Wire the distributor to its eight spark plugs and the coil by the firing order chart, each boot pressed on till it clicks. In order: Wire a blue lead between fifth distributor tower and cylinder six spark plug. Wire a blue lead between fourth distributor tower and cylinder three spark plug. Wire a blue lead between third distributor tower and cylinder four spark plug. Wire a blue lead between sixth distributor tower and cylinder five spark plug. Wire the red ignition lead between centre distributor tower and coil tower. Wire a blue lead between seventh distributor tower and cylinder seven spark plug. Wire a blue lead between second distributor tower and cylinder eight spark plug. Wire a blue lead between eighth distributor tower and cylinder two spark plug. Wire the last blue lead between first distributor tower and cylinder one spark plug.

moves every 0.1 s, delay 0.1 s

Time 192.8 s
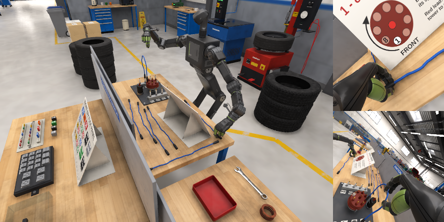C536 R458624676501590457500457410026t515526624i524567625m506567625r490541566l479539559e489642760 L588711477500600500592500539010t515467624i524443625m506441625r490460560l479460555e628664556

R502498499499499503500 L501493502m500509496r500499498l500499498
R503496497499498506500 L499483502
R504496496498498507500 L494473504
R504496495498498508500 L489468507500500501500t503482494r499499498l500499499
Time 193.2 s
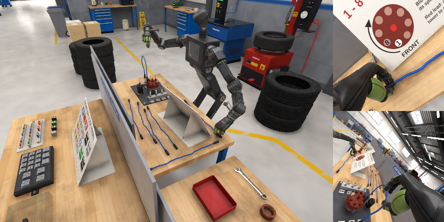C536 R458623675496590456504456410026t515526624i524567625m506567625r490541566l479539559e489642759 L588707477501600501592499539010t515467624i524443625m506441625r490459558l479459552e629663556

R503496495498498508500 L483465511
R503494495498498509500 L477462514499500502500
R504494494497497510500 L471460518499500502500r500498499l500500499
R505494493497497511500 L468460520500500503500
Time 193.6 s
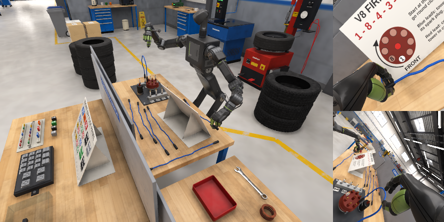C536 R459621672487587453513454412026t515526624i524567625m506567625r490541566l479539559e488643758 L580692482499600499592501539010t515467624i524443625m506441625r490458556l478458551e631662556

R505495493497497512500 L466459521500500503500
R505494493497497512500 L466460521499500503500
R505494493497497511500 L466461521
R505494493497497511500 L465460521500500503500
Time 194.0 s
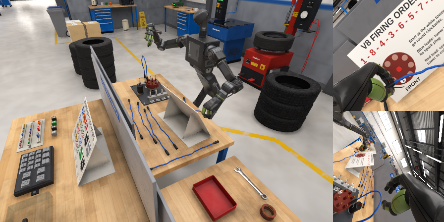C536 R460619668476583449523454414026t515526624i524567625m506567625r490541566l479539559e488645757 L567678489496600498592504539010t515467624i524443625m506441625r490457556l478458551e630660554

R505494493497497512500 L465459521500499503500
R505494493497497512500 L466460521499499503500
R505494493497496512500 L466460521499500503500
R505494493497496512500 L466460521500500503500
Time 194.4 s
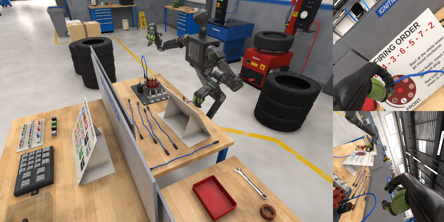C536 R462617664464574444537456418026t515526624i524567625m506567625r490541566l479539559e487646755 L550659499493600497591508540010t515467624i524443625m506441625r490457556l478458551e627653549

R505495493498497511500 L466459521500500503500
R505495493498497511500 L466460521499500503500
R504495494497497510500 L470464519499500503500
R504495495497498509500 L474469517e479486491
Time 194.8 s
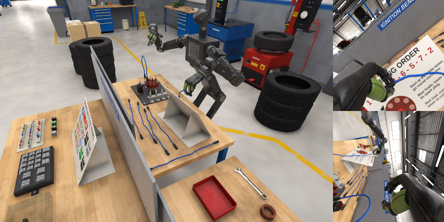C536 R463614660455565439548460422026t515526624i524567625m506567625r490541566l479539559e486648752 L535643507490599496591511541010t515467624i524443625m506441625r490457556l478458551e623639542

R503496495498498509500 L474470516500500503500e462505492
R504495494498497510500 L469466519500501503500e453504492
R504495493497497511500 L466462521499500503500e450495493
R504495493497497511500 L466458522499500503500
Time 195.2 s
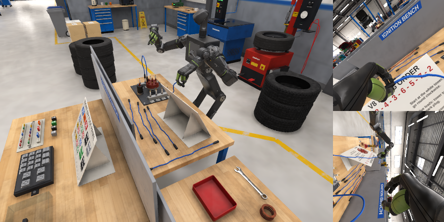C536 R464613657450558436555464425026t515526624i524567625m506567625r490541566l479539559e485649750 L525632513487599496590513541010t515467624i524443625m506441625r490457556l478458551e609636538

R504495494497497511500 L467457523500500503500
R505494493497496512500 L469456523501500504500
R505494493497496512500 L472457524504499505500
R505495493497497512500 L476457523508499506500
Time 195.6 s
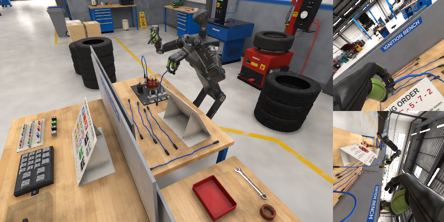C536 R465610653444546431565471429026t515526624i524567625m506567625r490541566l479539559e485651747 L510615522483598496590517541010t515467624i524443625m506441625r490457556l478458551e587630537

R504495493497497512500 L479456524510499507500
R505495492497497511500 L482454525513499509500
R504495492497497511500 L484455525515499509500
R504494492497497511500 L485454525517499510500
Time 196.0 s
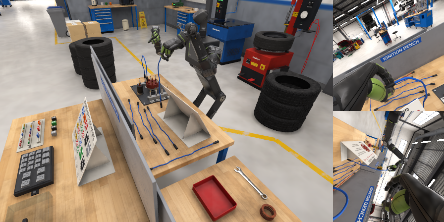C536 R467608649441531425573481434026t515526624i524567625m506567625r490541566l479539559e484653744 L499594534471595513586520546010t515467624i524443625m506441625r490457556l478458551e572620541

R503495492498497511500 L485455525517499510500
R502495491498497511500 L485455525517499510500
R501496490498497510500 L485455525516499509500
R499496489498498508500 L485455525516499509500
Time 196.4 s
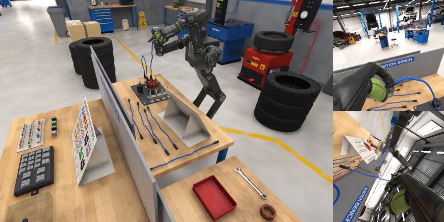C536 R467605645441519422578492439026t515526624i524567625m506567625r490541566l479539559e483654740 L492575545458584535583520552010t515467624i524443625m506441625r490457556l478458551e562610546

R498497489498498507500 L485455526517499510500
R497498488498498506500 L485455526517499510500
R496498488499499505500 L485456526517499510500
R495498489499500503500 L485458525516499509500t501481494
